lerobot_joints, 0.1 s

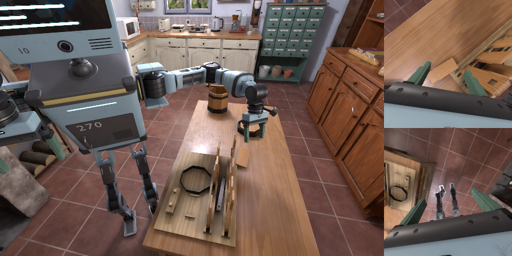R joints 127 28 -67 103 -70 115 -98, 417 -113 1185, 0 0 -100, 0 -100 0, 110. L joints 121 110 -97 102 94 -73 -2, 335 634 965, 32 -7 -94, 10 -99 11, 80. Torso joints 436. Base. Camera 836 159 1510, -75 26 -61, 34 94 -2
{"right_j1.pos": 126.9, "right_j2.pos": 27.5, "right_j3.pos": -67.0, "right_j4.pos": 102.7, "right_j5.pos": -70.2, "right_j6.pos": 114.9, "right_j7.pos": -97.8, "right_grip.pos": 100, "left_j1.pos": 121.2, "left_j2.pos": 110.3, "left_j3.pos": -96.5, "left_j4.pos": 102.0, "left_j5.pos": 94.3, "left_j6.pos": -73.5, "left_j7.pos": -2.1, "left_grip.pos": 73, "t1.pos": 436.0, "forward.pos": 0.0, "left.pos": 0.0, "turn_left.pos": 0.0}

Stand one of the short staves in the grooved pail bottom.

{"right_j1.pos": 127.2, "right_j2.pos": 27.4, "right_j3.pos": -66.9, "right_j4.pos": 102.6, "right_j5.pos": -70.1, "right_j6.pos": 115.1, "right_j7.pos": -97.8, "right_grip.pos": 100, "left_j1.pos": 122.8, "left_j2.pos": 113.3, "left_j3.pos": -103.7, "left_j4.pos": 98.1, "left_j5.pos": 103.0, "left_j6.pos": -67.8, "left_j7.pos": -27.8, "left_grip.pos": 73, "t1.pos": 434.3, "forward.pos": 0.0, "left.pos": 0.1, "turn_left.pos": 0.0}
